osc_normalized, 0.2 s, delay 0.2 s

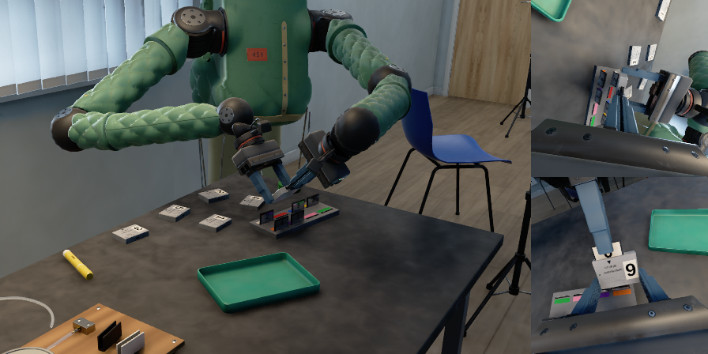R 864 -197 102, 60 35 -72, 50 -87 0, 64. L 901 -168 141, -61 -34 -71, -61 -37 70, 2. Camera 2129 -633 615, -90 29 -33, 29 96 3

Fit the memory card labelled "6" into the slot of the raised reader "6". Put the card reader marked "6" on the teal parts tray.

[0.000, -0.001, 0.000, 0.000, 0.000, 0.000, 0.02, 0.030, 0.017, 0.040, 0.000, 0.000, 0.000, 1.00]
